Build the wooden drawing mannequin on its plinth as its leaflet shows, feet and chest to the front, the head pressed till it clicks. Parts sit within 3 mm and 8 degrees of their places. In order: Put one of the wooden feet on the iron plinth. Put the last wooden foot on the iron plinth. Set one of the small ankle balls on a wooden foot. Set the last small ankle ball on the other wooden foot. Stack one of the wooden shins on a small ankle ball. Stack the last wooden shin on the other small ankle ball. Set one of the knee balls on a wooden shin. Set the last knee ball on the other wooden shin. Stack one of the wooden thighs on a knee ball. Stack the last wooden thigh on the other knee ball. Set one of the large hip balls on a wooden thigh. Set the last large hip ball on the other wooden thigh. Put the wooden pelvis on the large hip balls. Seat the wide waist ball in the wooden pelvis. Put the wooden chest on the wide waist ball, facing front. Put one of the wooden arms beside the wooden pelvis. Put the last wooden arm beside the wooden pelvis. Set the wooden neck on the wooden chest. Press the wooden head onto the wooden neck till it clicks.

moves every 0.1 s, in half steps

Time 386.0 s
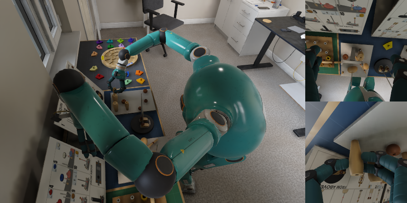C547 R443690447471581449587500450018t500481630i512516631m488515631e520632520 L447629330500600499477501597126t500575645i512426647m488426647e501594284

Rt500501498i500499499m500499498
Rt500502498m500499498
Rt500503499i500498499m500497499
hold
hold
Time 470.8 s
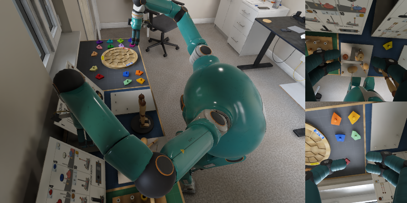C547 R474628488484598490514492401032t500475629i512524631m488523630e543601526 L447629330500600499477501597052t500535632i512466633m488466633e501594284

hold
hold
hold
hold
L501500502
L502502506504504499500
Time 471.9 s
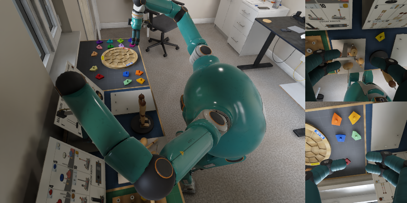C547 R474628488484598491514493401032t500475629i512524631m488523630e543601526 L450631339505599513489488599052t500535632i512466633m488466633e501595283

L520506548528520495500e506500494
L524502553532520494500e504504494
Re504494499 L528500558535520493500e504508492
L531494563538520494500e504508492
L533486569542520494500e506506492
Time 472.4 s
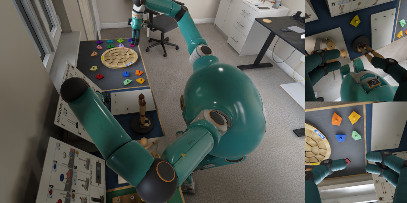C547 R473628488484598491514493401032t500475629i512524631m488523630e543600526 L458631356515590542506457590052t500535632i512466633m488466633e502596282

L536480570546520493500e505510490
L535472568551516494500e505512490
L533464567553512493500e507510489
L528456566554508493500e507510489
L523446562557504494500e509510489
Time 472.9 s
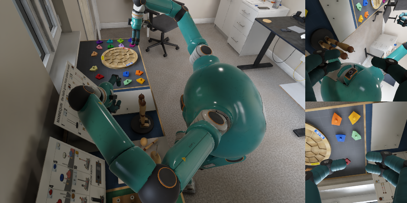C547 R474628488484598491514493401032t500475629i512524631m488523630e543600526 L467620376527559577513419557053t500535632i512466633m488466633e503598279

L516442556557498494500e510512486
L507436548556490492500e510512486
L494436540554484491500e510514486
L480440530549478488500e511512488
L469444521546472487500e513510487
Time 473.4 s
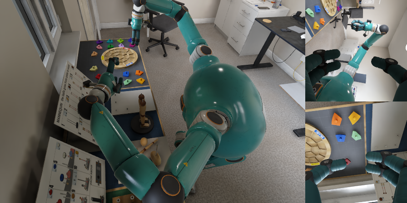C547 R473628488484598491514493401032t500475629i512524631m488523630e543600526 L466601388517512598501401512053t500535632i512466633m488466633e506601276

L459454511541466484500e513510487
L448470500534462480500e513510487
L439488493524458477500e513510487
L433506488516454472500e513510487
L427520484511454463500e510508491
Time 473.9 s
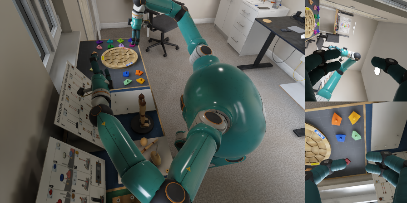C547 R473628488484598491514493401032t500475629i512524631m488523630e543600526 L449596387477488597481403483053t500535632i512466633m488466633e509604273

L427532484505454450500e503504497
L432534487501458441500
L443530487502462436500
L452528488505462433500
L462528487507462430500
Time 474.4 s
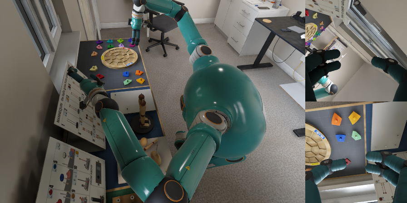C547 R474628488484598491514493401032t500475629i512524631m488523630e543600526 L431606383442510580439429465053t500535632i512466633m488466633e508603274

L474530485507462432500
L487534485508464436500e485496511
L498536482507464437500e483500512
L508538479503462440500
L517538480502464442500
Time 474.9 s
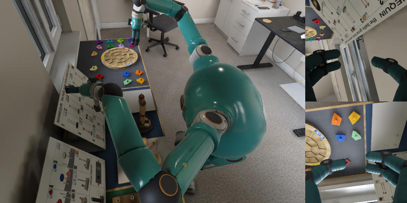C547 R473628488484598491514493401032t500475629i512524631m488523630e543600526 L430616378433545560427476437053t500535632i512466633m488466633e504602277

L525536479501464447500
L532532477498466450500e487494513
L540530474495466453500e485498513
L542528474494468456500
L544522475493470460500
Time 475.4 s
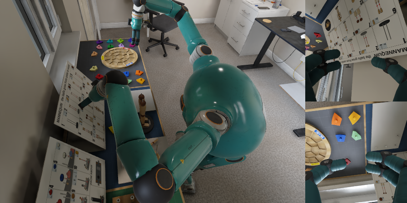C547 R473628488484598491514493401032t500475629i512524631m488523630e543600526 L440626371445574539446504416053t500535632i512466633m488466633e501600281

L546516474490472463500
L546514474489474468500e488494515
L544512473489474472500e489498512
L542508474487478475500e491496511
L541504476488480477500e490498509
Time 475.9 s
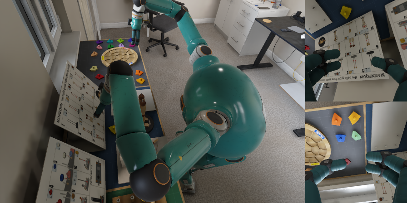C547 R474628488484598491514493401032t500475629i512524631m488523630e543600526 L453629363461590520470508405053t500535632i512466633m488466633e499598284

L537502477489482480500
L533500479489484485500
L527498480489486487500
L522498484490490489500
L519498487493492492500
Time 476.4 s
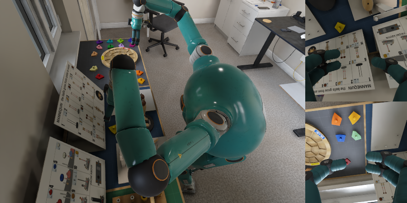C547 R474628488484598491514493401032t500475629i512524631m488523630e543600526 L461629357472596507483502401053t500535632i512466633m488466633e498596285

L513498489494494494500
L510498492496496495500e494506502
hold
hold
L500500500
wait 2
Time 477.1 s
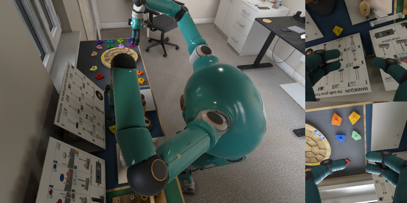C547 R474628488484598491514493401032t500475629i512524631m488523630e543600526 L463629356475597504486500401053t500535632i512466633m488466633e497597286

R500496500 L500496500
R502484499501500502500e490504501 L500484500e487506504
R502466499e484500503 L502466499499500503500e478506509
R500454500e483490499 L500454500e480494511
R500448500500500500500e477488495 L500448500501498502500e482490514
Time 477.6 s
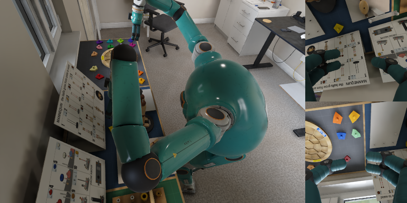C547 R474619488483598491514493401032t500475629i512524631m488523630e540600526 L463620356473596504486500401053t500535632i512466633m488466633e494597287

R500448500e477488495 L502450499e486486515
R500460500e484486495 L500460500e491482511
R497480499e488492496 L498480501499500498500e494488508
R496502501 L496500501499500496500e492508509
R496508501499500498500e487516498 L496508499e492514507
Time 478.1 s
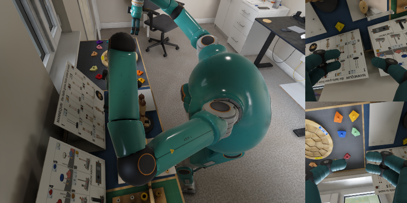C547 R474613489483598491514493401032t500475629i512524631m488523630e536597525 L463614356475597504486500401053t500535632i512466633m488466633e491595290

Re489512497 Le497508503
hold
hold
B499500501
B498497509
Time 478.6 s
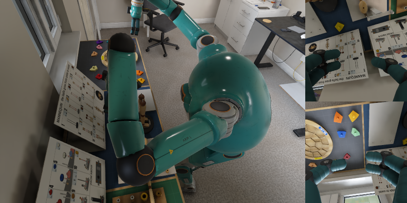C547 R473613488484598491514493401032t500475629i512524631m488523630e535599525 L463614356474597503487500401053t500535632i512466633m488466633e491596291

B496491522
B494485537
R503500503500500500500 B491480550
B490476559
B489473566
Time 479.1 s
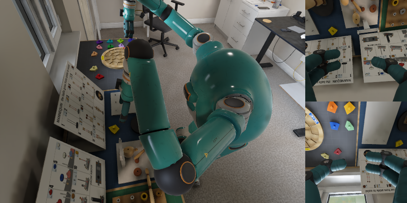C547 R464613477486598488531493405032t500475629i512524631m488523630e520599524 L477614345474597499504500400053t500535632i512466633m488466633e512596286

B489472570
B488472571
B489473568
B490476561
B492480551
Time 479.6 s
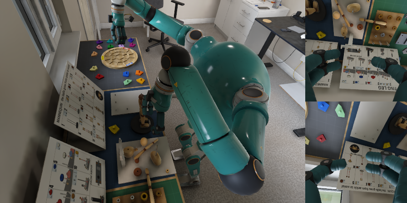C547 R453613459489598485554493416032t500475629i512524631m488523630e495599518 L500614334475597492530500404053t500535632i512466633m488466633e550595286

B493484540
L499500498 B495489527
B498495513
hold
hold
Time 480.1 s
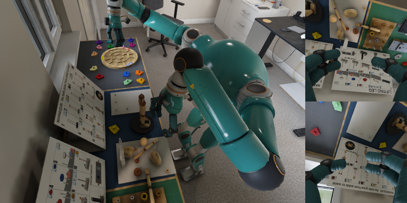C547 R451613453490598484560493420032t500475629i512524631m488523630e487599515 L506614332476597491536500407053t500535632i512466633m488466633e562595288

hold
hold
L503530508t500501502i500498504m500498504e516498492
L504566511t500506509i500493512m500493512e530494488
L505596515499494504500t500516513i500485513m500485513e529510486
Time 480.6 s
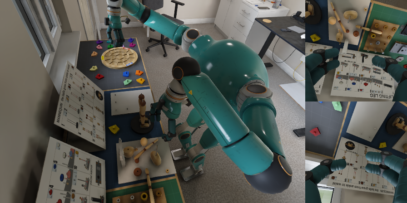C547 R451613453490598484560493420032t500475629i512524631m488523630e488599515 L506624334476596490537500407062t500539638i512460641m488460641e565595287

L507616521499490511500e522532484
L508626525500486513500i500492503m500492503e509546489
L509630527500484513500e497554492
L509630527499484515500
L508628525499484515500t500501500
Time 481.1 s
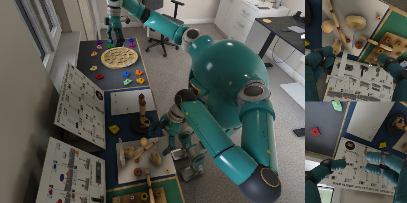C547 R451613453490598484560493420032t500475629i512524631m488523630e488599515 L508660340466593484550504413085t500551646i512450646m488450646e566608285

L508624523498486513500
L504612520497488511500
L501592515498492507500
L499568509
L499538504
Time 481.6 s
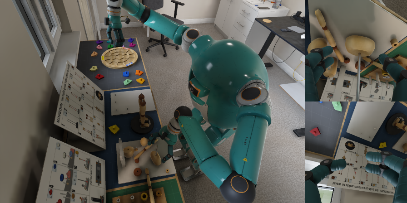C547 R451613453490598484560493420032t500475629i512524631m488523630e488599515 L509685345462590480556506417086t500552646i512450646m488450646e562628288

L500512500
hold
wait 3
L497498499
hold
hold
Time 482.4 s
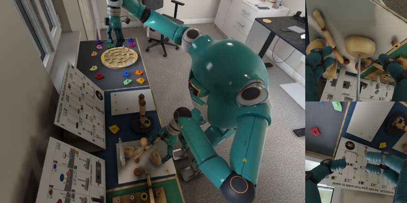C547 R451613453490598484560493420032t500475629i512524631m488523630e488599515 L508686344461590480556506417086t500552646i512450646m488450646e562629288

hold
L502510493
L502520487
L498530486
L492532490501502502500
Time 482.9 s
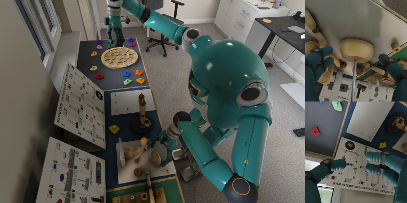C547 R451613453490598484560493420032t500475629i512524631m488523630e488599515 L508691342461590480556506417086t500552646i512450646m488450646e564630287

L492524496
L495514497
L497508499
L500506500
L500504500
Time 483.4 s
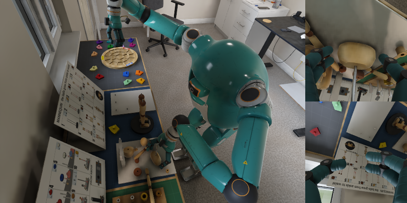C547 R451613453490598484560493420032t500475629i512524631m488523630e488599515 L507694341461590481555506417086t500552646i512450646m488450646e565632287

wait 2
Lt500496499i500505500m500505500
Lt500489494
Lt500490495i500505500m500505500
Lt500498501i500505498m500505498
Lt500499499i500505496m500505496
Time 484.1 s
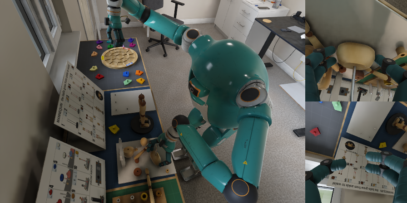C547 R451613453490598484560493420032t500475629i512524631m488523630e488599515 L507694341461590481555506417071t500544643i512456645m488456645e565632287

Lt500497498i500502500m500502500
Lt500493497i500502502m500502502
Lt500491497i500504502m500504502
Lt500490497i500507501m500507501
Li500507500m500506500
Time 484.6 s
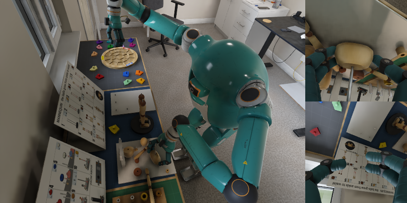C547 R451613453490598484560493420032t500475629i512524631m488523630e488599515 L507694341461590481555506417061t500537640i512458646m488461646e565632287

Li500508500
Li500509499
hold
Li500508499
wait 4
L500494500
L500486500
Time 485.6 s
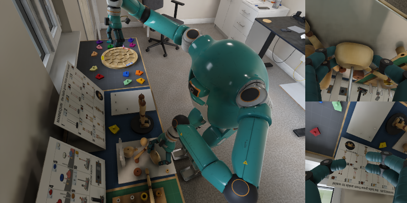C547 R451613453490598484560493420032t500475629i512524631m488523630e488599515 L507693341461590481555506417060t500537639i512458646m488462646e565632287

L500474500
L501462502t500496499e491472499
L497440505
L495420510500502500500t500499501i500502500
L489400525498506501500
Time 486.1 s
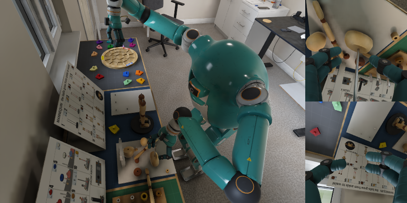C547 R451613453490598484560493420032t500475629i512524631m488523630e487599515 L507679343460590481554507416051t500532638i512465646m488464646e563624287

L486388540498512501500t500509502i500495496m500495495
L480386555498516501500t500507503i500495500m500495500
L475394565499516503500t500502501i500498500m500498500
L470398575499518503500t500504500i500498498m500498498e428442551
L469404584499518503500t500500501i500500499m500501499e433420558
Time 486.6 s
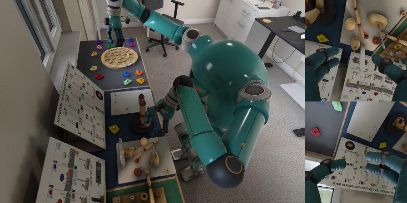C547 R451613453490598484560493420032t500475629i512524631m488523630e487599515 L501649359456589486542506409060t500538641i512461644m488461645e546609296

L469412590501518502500t500497501i500503499m500503499e438422567
L467422593501518502500t500493499i500505499m500505499e448420572
L467436591501514502500t500503499i500498498m500498498e453432574
L469452586501510502500e457454573
L475478569501508502500e463482561
